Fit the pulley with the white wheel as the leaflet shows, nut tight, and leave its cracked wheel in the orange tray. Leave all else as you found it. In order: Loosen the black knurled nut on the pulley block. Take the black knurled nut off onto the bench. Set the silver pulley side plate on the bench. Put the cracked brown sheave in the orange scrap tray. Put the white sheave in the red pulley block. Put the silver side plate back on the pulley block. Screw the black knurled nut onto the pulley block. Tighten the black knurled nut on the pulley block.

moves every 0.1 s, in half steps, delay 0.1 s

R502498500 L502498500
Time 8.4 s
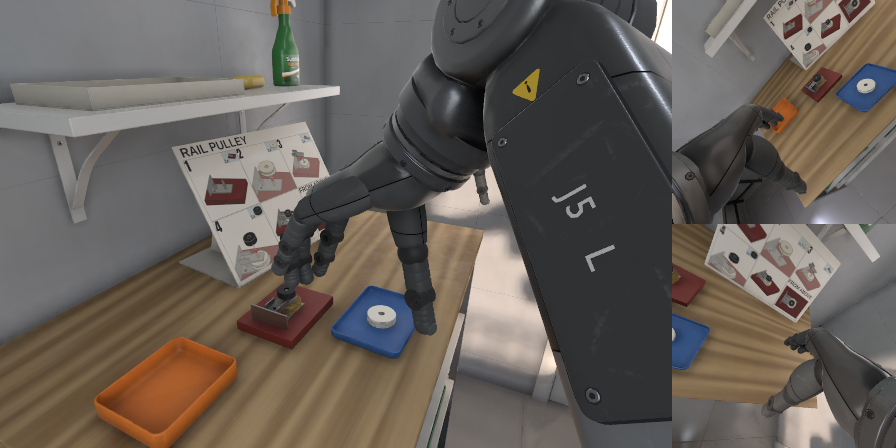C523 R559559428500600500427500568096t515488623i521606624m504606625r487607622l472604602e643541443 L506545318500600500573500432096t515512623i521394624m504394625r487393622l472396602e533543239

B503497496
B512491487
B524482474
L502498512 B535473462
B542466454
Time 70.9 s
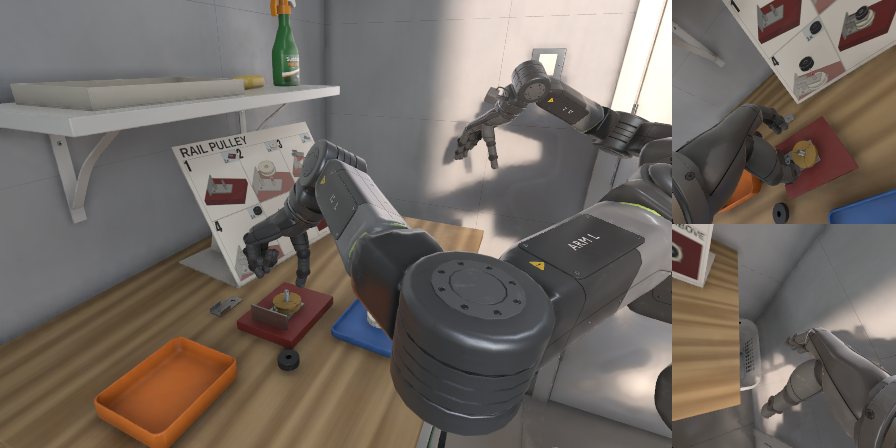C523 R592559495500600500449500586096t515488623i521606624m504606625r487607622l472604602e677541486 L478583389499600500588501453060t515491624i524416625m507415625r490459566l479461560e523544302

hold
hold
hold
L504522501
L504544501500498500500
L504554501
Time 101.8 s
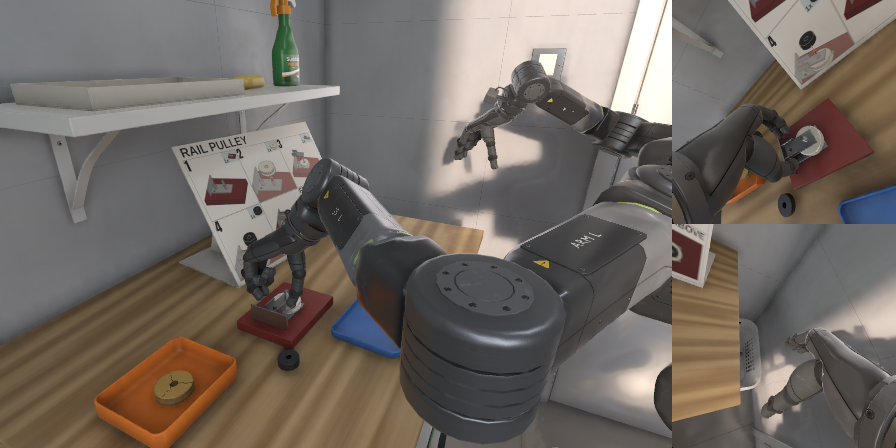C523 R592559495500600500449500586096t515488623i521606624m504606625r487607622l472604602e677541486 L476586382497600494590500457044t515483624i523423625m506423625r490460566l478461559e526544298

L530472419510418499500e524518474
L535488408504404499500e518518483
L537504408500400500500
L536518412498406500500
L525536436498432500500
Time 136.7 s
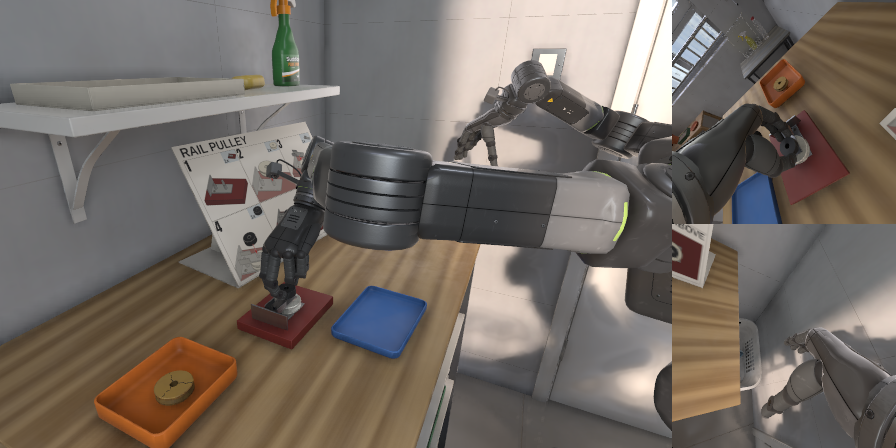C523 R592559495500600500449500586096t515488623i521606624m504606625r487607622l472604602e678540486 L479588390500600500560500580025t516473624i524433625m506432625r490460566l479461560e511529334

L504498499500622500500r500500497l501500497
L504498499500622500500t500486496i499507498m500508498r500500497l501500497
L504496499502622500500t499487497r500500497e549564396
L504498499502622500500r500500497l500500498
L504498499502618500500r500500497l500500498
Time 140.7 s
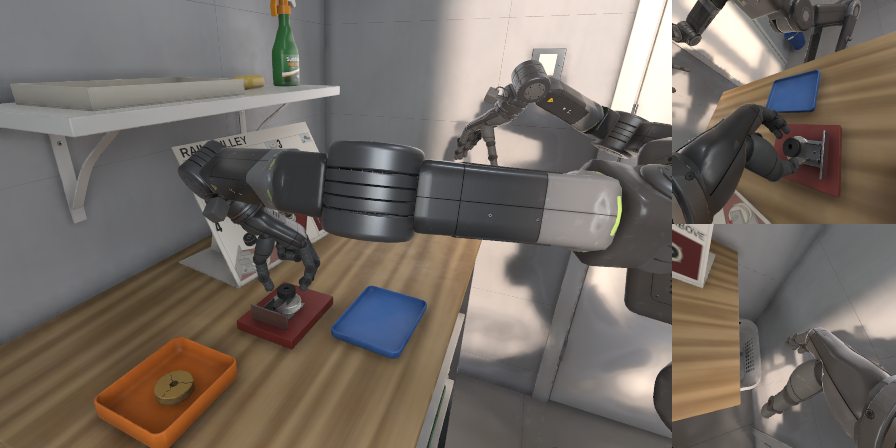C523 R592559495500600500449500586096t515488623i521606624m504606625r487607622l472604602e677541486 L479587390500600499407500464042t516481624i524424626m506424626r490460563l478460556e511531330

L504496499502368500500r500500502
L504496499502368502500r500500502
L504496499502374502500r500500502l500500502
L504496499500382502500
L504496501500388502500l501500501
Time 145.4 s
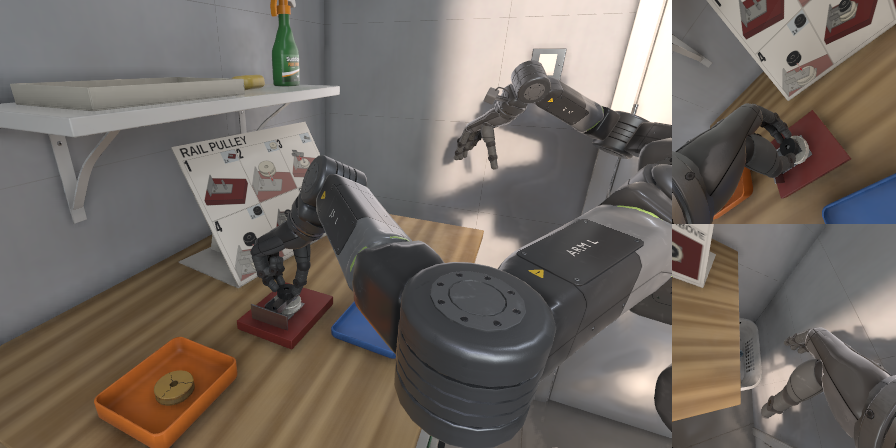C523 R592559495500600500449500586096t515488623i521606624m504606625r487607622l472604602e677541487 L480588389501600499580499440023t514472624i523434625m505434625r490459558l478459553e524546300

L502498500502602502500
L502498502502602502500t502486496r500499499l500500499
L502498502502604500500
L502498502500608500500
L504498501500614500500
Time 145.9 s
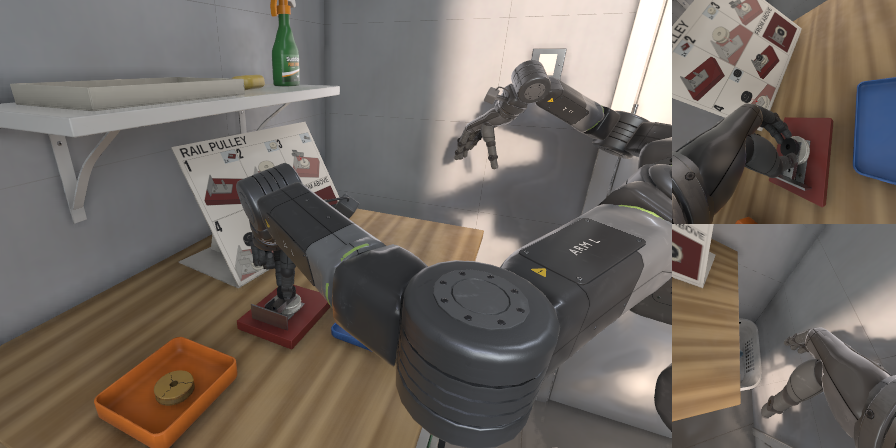C523 R592559495500600500449500586096t515488623i521606624m504606625r487607622l472604602e677541487 L480588389500600500509500400023t515473624i523434625m505435625r490458557l478458551e523545302

L504498501500620500500
L504498501500622500500
L504498501500624500500t499486496i500505499m501504499r499499499e455454622
L504498501500624500500
L504496501498624500500
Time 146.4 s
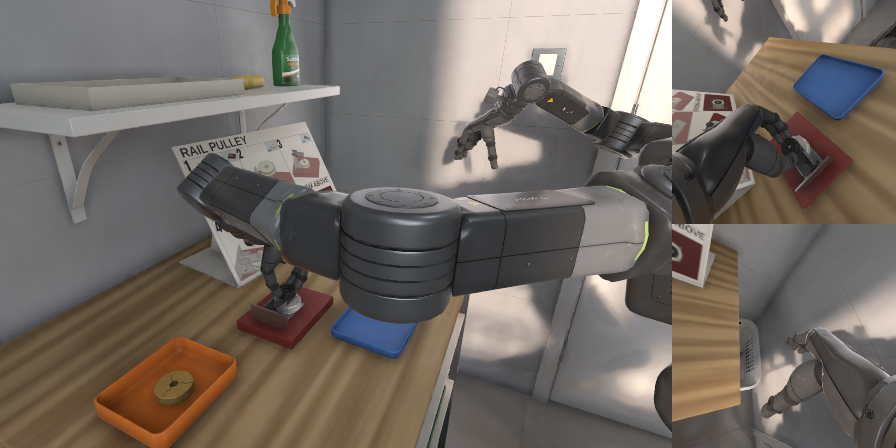C523 R592559495500600500449500586096t515488623i521606624m504606625r487607622l472604602e677541487 L479588389500600501424500435023t517473624i523434625m506436625r490458556l478458551e513535323

L504498501498624500500
L504498501496626501500e493486602
L504498499496624501500e496482585
L504498499496608501500e501474563
L504498497496588499500t495488497i499509498
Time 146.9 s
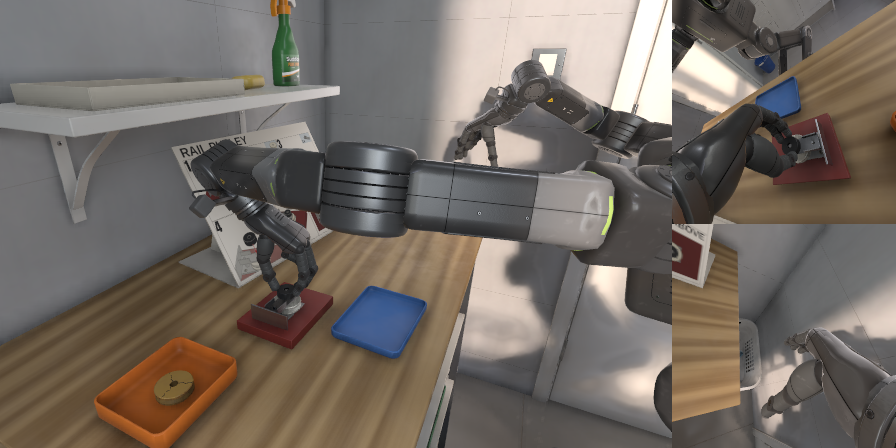C523 R592559495500600500449500586096t515488623i521606624m504606625r487607622l472604602e678541486 L479588390500600502405499530022t519471624i524432625m506435625r489457556l478458551e509530347

L501498496496556501500e504480524
Lt491489497
hold
hold
Lt491494498i499507498m501502499
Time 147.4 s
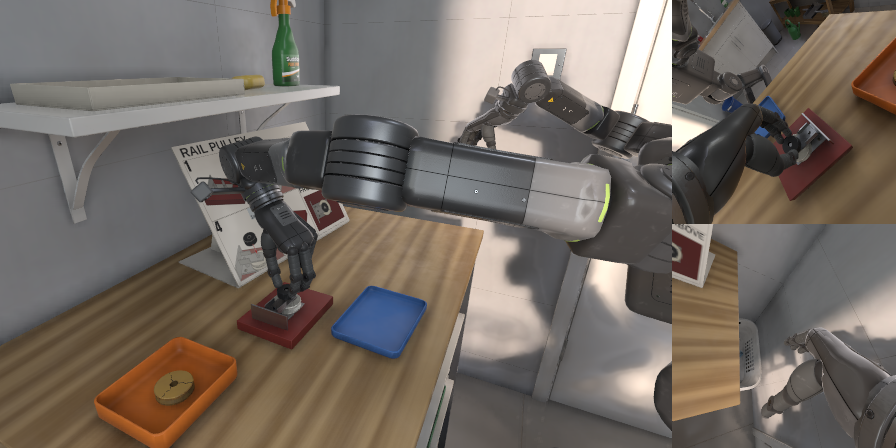C523 R592559495500600500449500586096t515488623i521606624m504606625r487607622l472604602e677541486 L480588390500600501424499565021t520470624i524432626m506436625r489457556l478458551e510526351

Lt495497499i499504499m500501499
L501500496498500500500t500499500i500501500m500501500
L502500498498498500500t502500500i500498500m500500501
L504500497498496500500t501501500i500498500m500499500
L502498498496488501500t500502500i500497500m500498500
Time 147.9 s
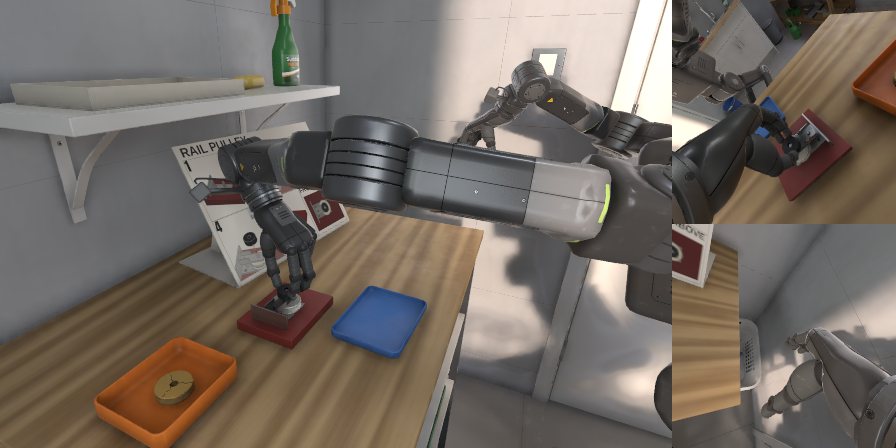C523 R592559495500600500449500586096t515488623i521606624m504606625r487607622l472604602e677541486 L480588390501600501424500565024t520471624i524431626m506434625r489457556l478458551e510526351

L501494496498472500500t500503500i500497500m500497500
L501490496498450500500t498508500i500493500m500490500r500501502l500501502
L503490495498426502500t497508500i500495500m500490500r500501504l500501503
L504494497498414500500t496506501i499497500m500494500r501503505l501503504
L504502497500420500500r500501506l501501505e500508460
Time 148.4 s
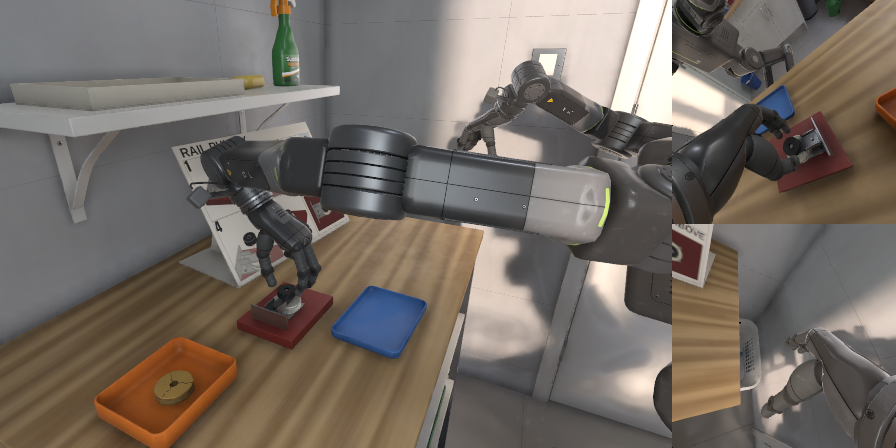C523 R592559495500600500449500586096t515488623i521606624m504606625r487607622l472604602e677541486 L480587390500600500405500532040t518479624i524424626m506424625r490458559l478459553e510528349

L504506499500440500500t498501500i500501500r500500504
L504502499500468500500m501501500r500500504l501500503
Lr500500502
Lr500500502l500500502
hold
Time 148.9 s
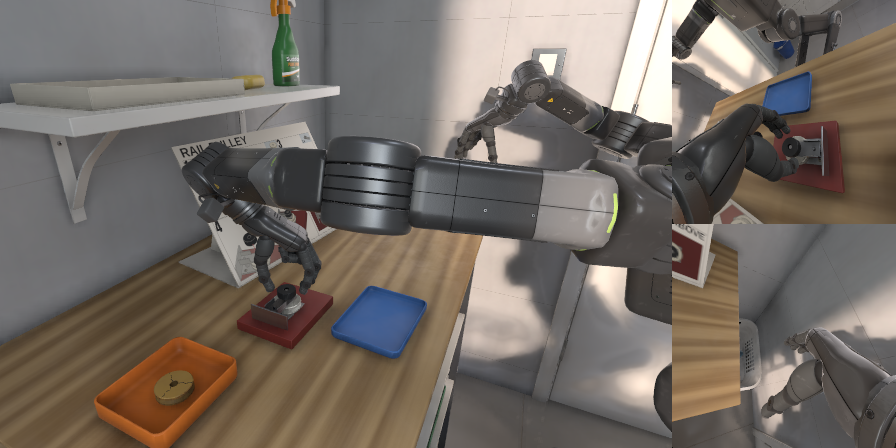C523 R592559495500600500449500586096t515488623i521606624m504606625r487607622l472604602e678541487 L480588390501600500400501498041t516481624i524425626m507425625r490459565l479461559e510529342

L502498498r500500501l500500501
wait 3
L502500498t499496500i500505500m500504500
Lt499491500i500511500m500510500
L499502496t500498500i499502500m500501500
L499502496t501491499i499504499m499504499r500500499l501500499
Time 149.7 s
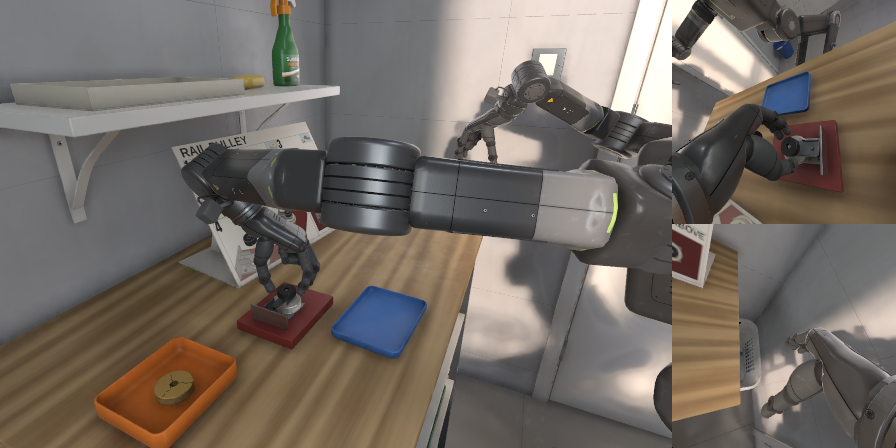C523 R592559495500600500449500586096t515488623i521606624m504606625r487607622l472604602e677541487 L479588389501600500400501498029t515476624i524432626m507431625r490459566l478461560e510529342

Lt500502500i500504500m500504500r500501500l501500500
Lt500497499i500504499m500503499
Lt501491498i499506499m500505499r500500498l500500498
L502498500t501483496i499509497m499507497r500500497
Lt501484496i499509497m499508497r500500497l501500497
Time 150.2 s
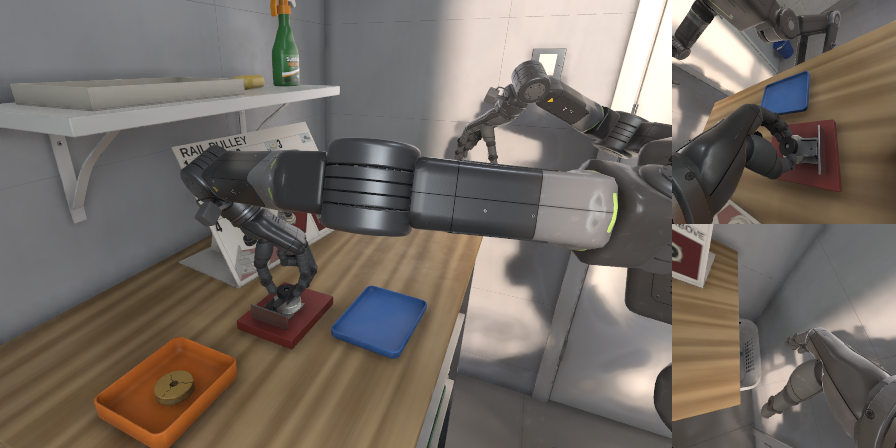C523 R592559495500600500449500586096t515488623i521606624m504606625r487607622l472604602e677541487 L479589389501600500400501498026t515474624i524433625m506432625r490460565l479461559e510530343

L502498500500502502500t501483495i499511497m500510497r500500497l501499497
L504496499500512502500r500500497
L502496500500524500500r500500497l500500498
L502498500500540500500i498511497r500500497l500500498
L502498500500554500500t499483495m500508497l500500498
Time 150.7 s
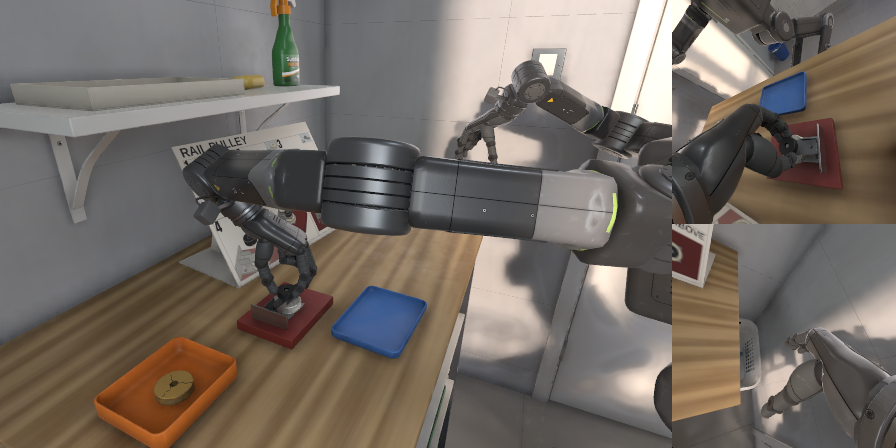C523 R592559495500600500449500586096t515488623i521606624m504606625r487607622l472604602e677541487 L479589389500600500400500505023t517472624i524434625m506434625r490460560l479460555e510529344

L502498498500562500500e503488536
L501498496500562500500t496483495r500499498l500499498
L501496494498552500500
L499498494498542500500t494484495i499514496m500505498
L499498494498526500500r500499499l500499499
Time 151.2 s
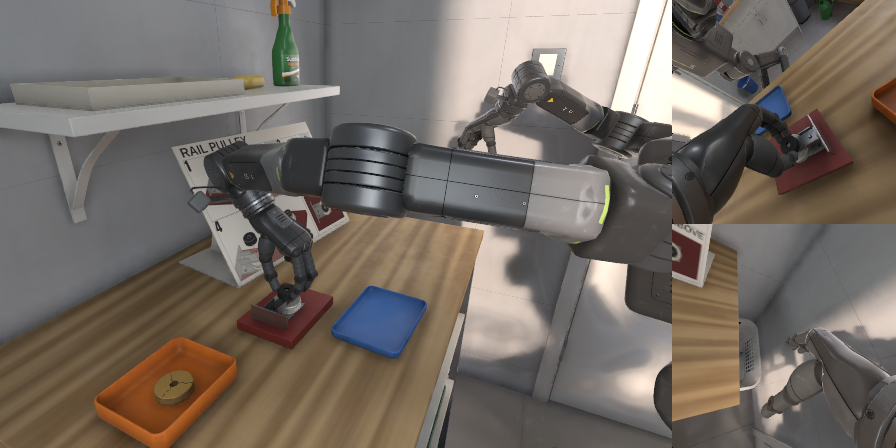C523 R593559496500600500449500586096t515488623i521606624m504606625r487607622l472604602e678541486 L480589390501600501412500548022t519472624i523433625m506436624r490459557l479459552e510528350

hold
Lt492484495r499498499
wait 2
Lt495492498i500507498m501502499
Lt501500500i500501500m501500500r501501500
Lt500501500i500499500m500499500
Lt500502500i500499500m500498500
Lt500502500i500498500m500498500
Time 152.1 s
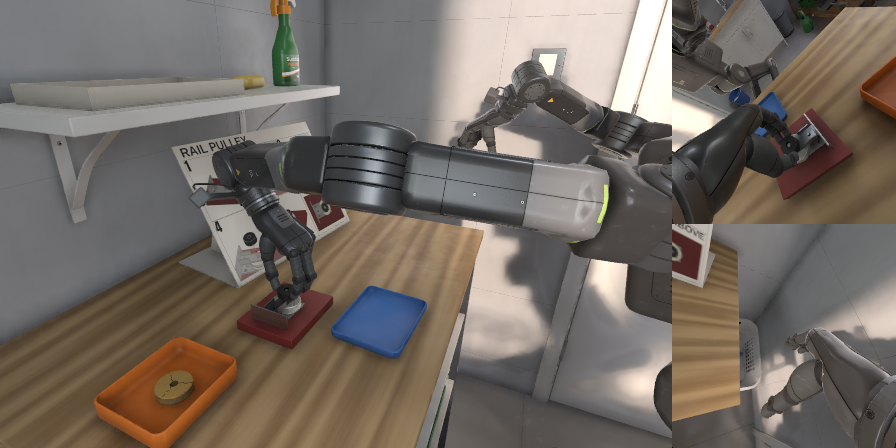C523 R592559495500600500449500586096t515488623i521606624m504606625r487607622l472604602e677541486 L480589390501600500418501557025t520473624i523431626m505436625r490458556l478458551e510527351

Lt500502500i500498500m500497500
Lt498505500i500496500m501492500r500501502l501502502
Lt497505500m501492500r499501506l501502505
Lt496504500i501498499m501493500r499501505l500501504
Li501500500m501498501l500501503
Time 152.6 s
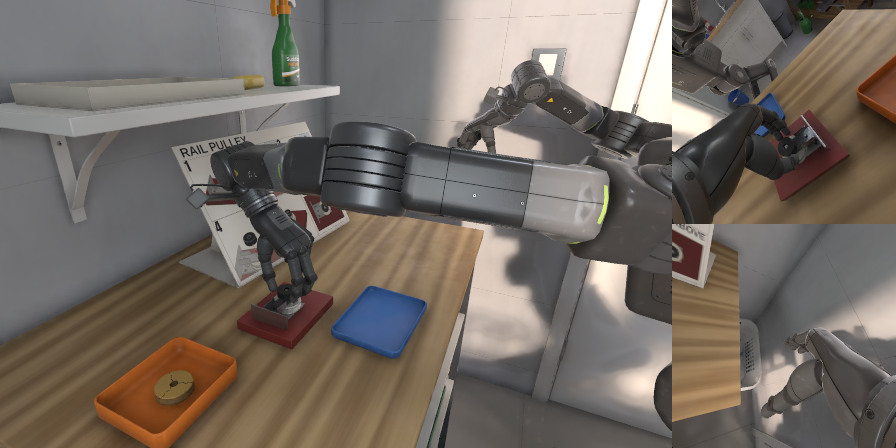C523 R592559495500600500449500586096t515488623i521606624m504606625r487607622l472604602e677541486 L479589389501600500418501557037t518479624i523426626m506426625r490460560l479460554e510527351

Lr500500502l500500502
Lr500500502
Lm500501500r500500502l500500502
Lr500500502
Lr500500502l500500502
L502492500t499503501i500497500m500498500r500500502
L502474500t499509501i500491500m500492500r500500502e505484503
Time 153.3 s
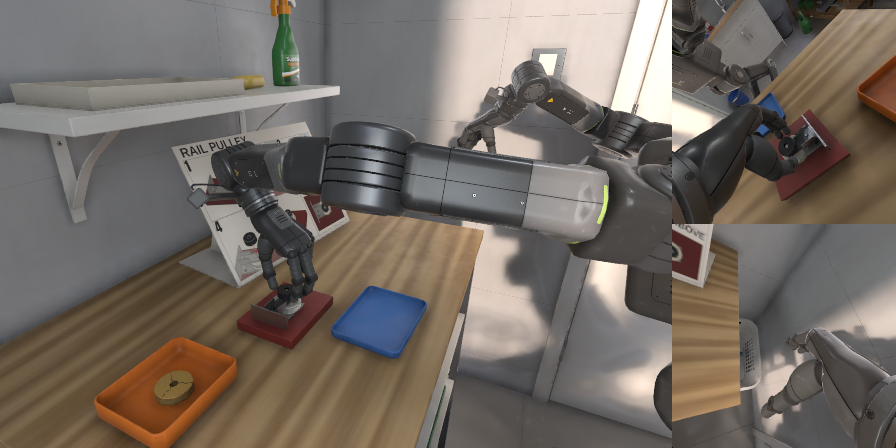C523 R592559495500600500449500586096t515488623i521606624m504606625r487607622l472604602e678541486 L479589389501600500418501557038t516480624i524426626m506426625r490460564l478461558e510527351

L506454497500498502500t500510500i500490500m500490500l501500501e506464499
L519434491500482502500e510454482
L538428482500462500500e509458454
L556434469500438500500e507492408
L569446461500424500500t500501500e508532374
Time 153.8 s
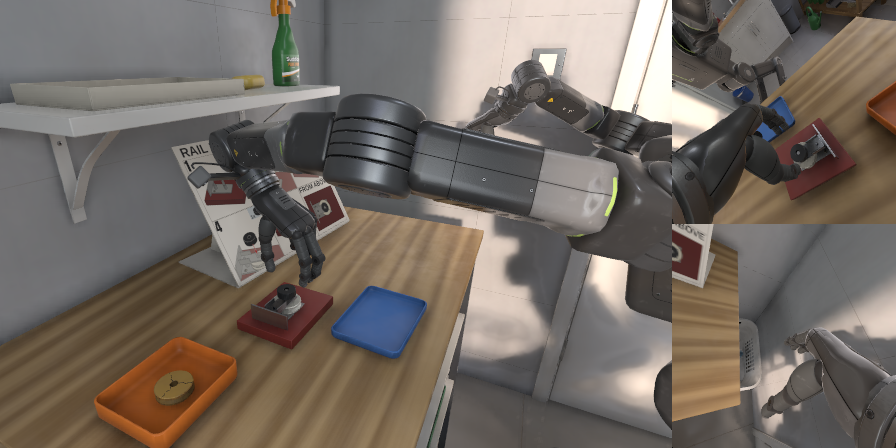C523 R592559495500600500449500586096t515488623i521606624m504606625r487607622l472604602e678540486 L482579388500600500412500548059t515490624i524416626m506416625r490460566l479461559e511520347

L577450458502414500500e512558361
L577454458502414498500
L566462466500428498500
L549472475500448498500
L529482488500470498500
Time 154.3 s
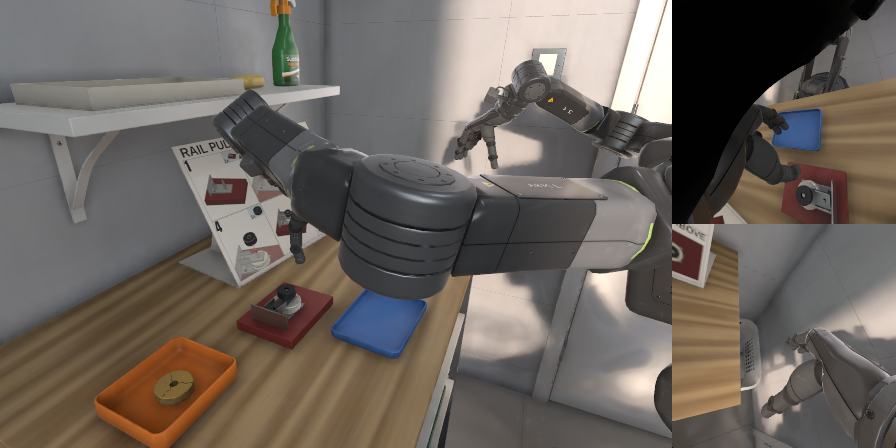C523 R592559495500600500449500586096t515488623i521606624m504606625r487607622l472604602e677541486 L498568379500600500401500487060t515491624i524416626m506416625r490460566l479461559e515531318

L513492494
hold
hold
hold
hold
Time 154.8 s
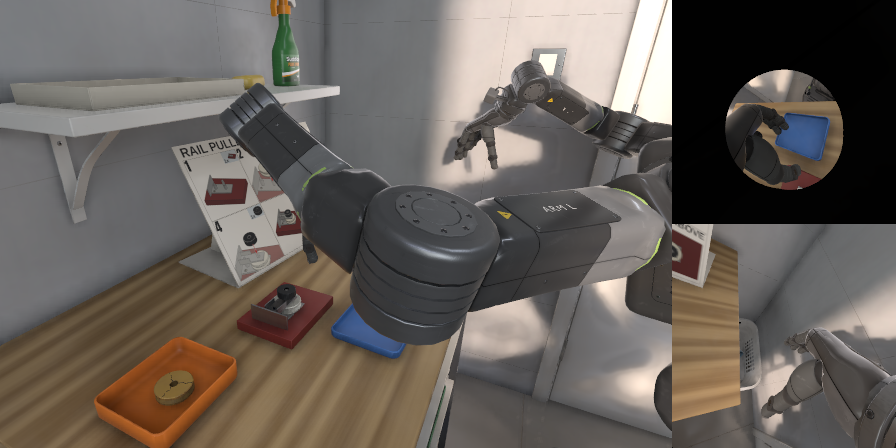C523 R592559495500600500449500586096t515488623i521606624m504606625r487607622l472604602e678541486 L501566377500600500403501474060t515491624i524416626m506416625r490460566l479461559e517535313

hold
hold
hold
hold
hold
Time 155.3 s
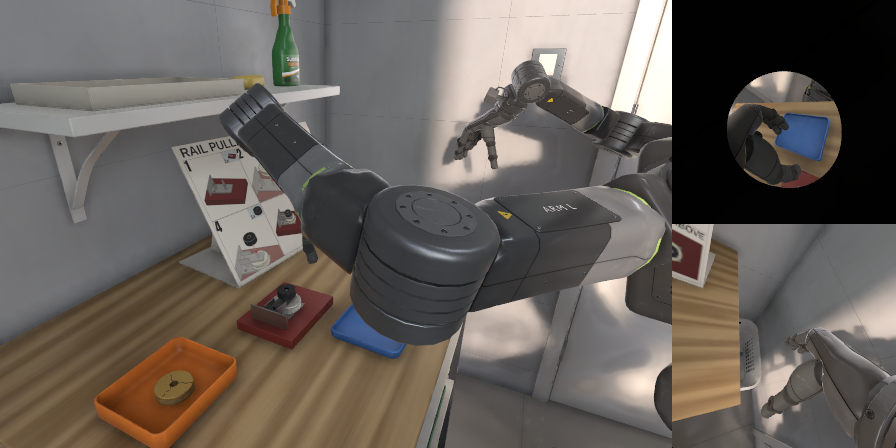C523 R592559495500600500449500586096t515488623i521606624m504606625r487607622l472604602e677541486 L501566377501600500403501474060t515491624i524416626m506416625r490460566l479461559e517535313

hold
hold
hold
hold
hold
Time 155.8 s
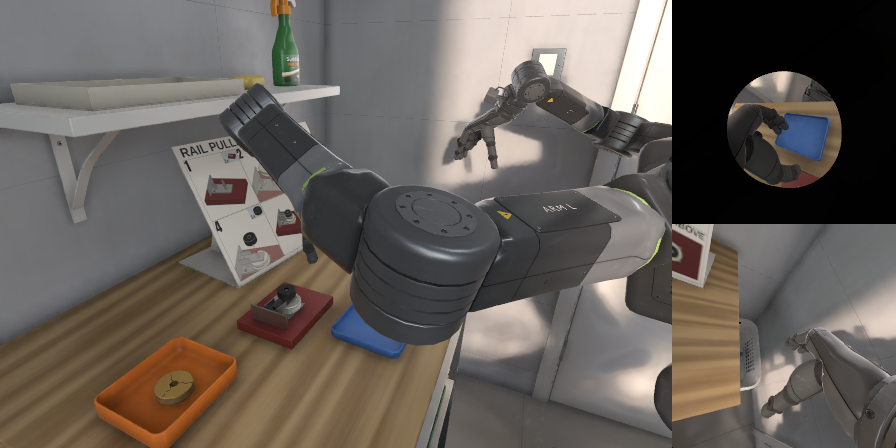C523 R592559495500600500449500586096t515488623i521606624m504606625r487607622l472604602e677541486 L501566377501600500403501474060t515491624i524416626m506416625r490460566l479461559e517535313

done
